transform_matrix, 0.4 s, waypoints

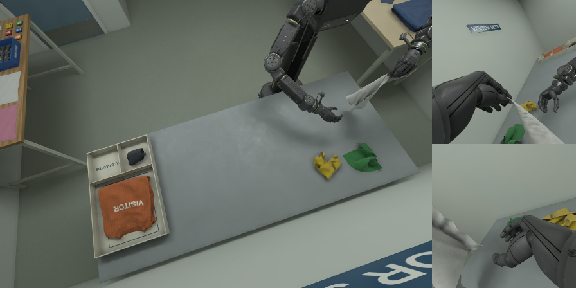R 583 -135 165, -3 94 -35, 100 3 0, 35, tips 13 15 104, 18 63 105, 3 63 105, -10 63 102, -23 65 91. L 548 30 384, 21 -48 -85, -59 63 -50, 0, tips 12 -44 103, 19 -46 106, 3 -42 107, -11 -39 102, -23 -40 92. Base. Camera 945 -894 1187, -35 3 -93, 28 96 -7
right matrix: -0.013 0.999 -0.031 0.583 0.351 0.033 0.936 -0.135 0.936 0.001 -0.351 0.165; gripper: 0.035; thumb: 0.013 0.015 0.104; index: 0.018 0.063 0.105; middle: 0.003 0.063 0.105; ring: -0.010 0.063 0.102; little: -0.023 0.065 0.091
left matrix: -0.776 -0.594 0.210 0.548 -0.611 0.628 -0.482 0.030 0.154 -0.502 -0.851 0.384; gripper: 0.000; thumb: 0.012 -0.044 0.103; index: 0.019 -0.046 0.106; middle: 0.003 -0.042 0.107; ring: -0.011 -0.039 0.102; little: -0.023 -0.040 0.092
base: 0.000 0.000 0.000

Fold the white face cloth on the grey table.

right matrix: -0.011 0.999 -0.033 0.582 0.357 0.035 0.933 -0.135 0.934 -0.001 -0.358 0.166; gripper: 0.036; index: 0.018 0.064 0.105; middle: 0.003 0.064 0.105; ring: -0.011 0.063 0.102; little: -0.024 0.064 0.092
left matrix: -0.789 -0.581 0.200 0.547 -0.594 0.641 -0.486 0.030 0.154 -0.502 -0.851 0.384; gripper: 0.001; thumb: 0.020 -0.082 0.074; index: 0.014 -0.016 0.090; middle: 0.005 -0.026 0.097; ring: -0.010 -0.040 0.102; little: -0.023 -0.041 0.092
